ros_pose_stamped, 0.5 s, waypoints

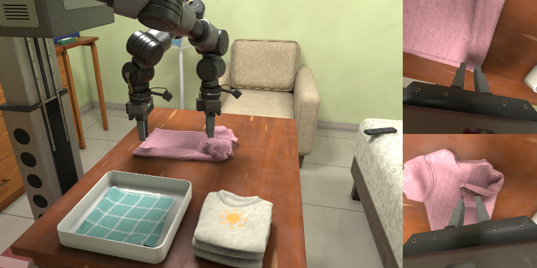R 506 12 65, 0 -10 -100, 35 -93 9, 24. L 298 -49 62, 0 -3 -100, 7 -100 3, 19. Camera 677 -901 510, -19 88 -44, 98 21 0
right_pose: {position: {x: 0.5058, y: 0.0121, z: 0.0652}, orientation: {x: 0.983, y: 0.180, z: -0.007, w: 0.048}}
right_gripper: {position: 0.0239}
left_pose: {position: {x: 0.2984, y: -0.0487, z: 0.0620}, orientation: {x: 0.999, y: 0.036, z: 0.001, w: 0.014}}
left_gripper: {position: 0.0192}

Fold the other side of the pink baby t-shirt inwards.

right_pose: {position: {x: 0.4708, y: -0.0218, z: 0.1051}, orientation: {x: 0.992, y: 0.123, z: -0.001, w: 0.009}}
right_gripper: {position: 0.0269}
left_pose: {position: {x: 0.3132, y: 0.0585, z: 0.0966}, orientation: {x: 0.998, y: 0.068, z: -0.001, w: -0.001}}
left_gripper: {position: 0.0222}
